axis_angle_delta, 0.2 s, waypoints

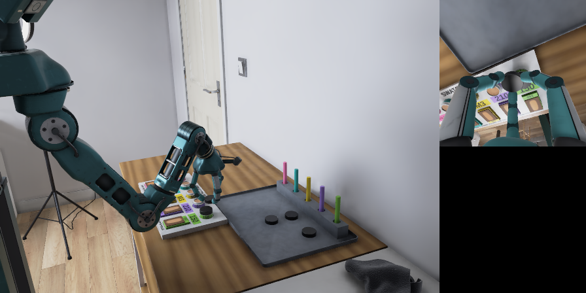R 492 105 75, 0 -1 -100, -80 -60 0, 35, tips 0 -26 152, 21 12 151, -24 14 152. Base. Camera 170 -941 618, 31 89 -32, 94 -34 -6

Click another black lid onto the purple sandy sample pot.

position: -1.6 4.2 -0.1; rotation: 0.00 0.00 1.00 5.0; gripper: 2.1; thumb: 0.0 1.6 -0.7; index: -1.6 -0.9 -0.8; middle: 2.0 -1.1 -1.0
